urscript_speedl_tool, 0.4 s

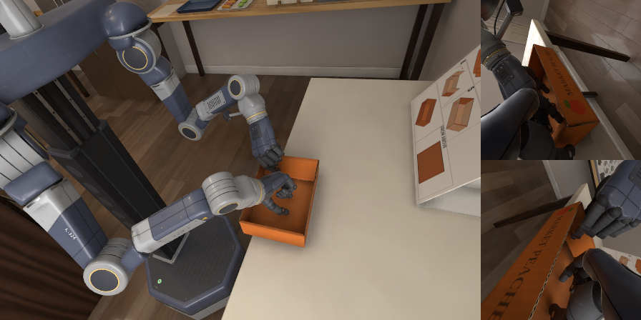R 13 586 379, 49 86 -15, 33 -2 94, 21, tips 12 24 123, 14 75 124, 7 44 73, -10 41 65, -21 40 59. L 8 558 505, 54 84 -9, 28 -8 96, 21, tips 15 -22 124, 15 -73 125, 7 -43 74, -10 -40 66, -21 -39 59. Base. Camera 600, -14 72 68, 98 19 0

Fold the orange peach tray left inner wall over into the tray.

speedl(in_tool([0.000, -0.001, 0.000, 0.00, 0.00, 0.00]), a=5) # right
rq_move(187) # right
set_thumb([0.000, 0.000, 0.000]) # right
set_index([0.000, 0.000, 0.000]) # right
set_middle([0.000, 0.000, 0.000]) # right
set_ring([0.000, 0.000, 0.000]) # right
set_little([0.000, 0.000, 0.000]) # right
speedl(in_tool([0.012, 0.012, 0.025, -0.60, 0.03, 0.01]), a=5) # left
rq_move(233) # left
set_thumb([0.002, -0.017, -0.003]) # left
set_index([0.004, 0.020, -0.004]) # left
set_middle([0.000, -0.002, -0.004]) # left
set_ring([0.000, -0.003, -0.005]) # left
set_little([0.002, 0.000, -0.005]) # left
set_base([0.000, 0.000, 0.000])
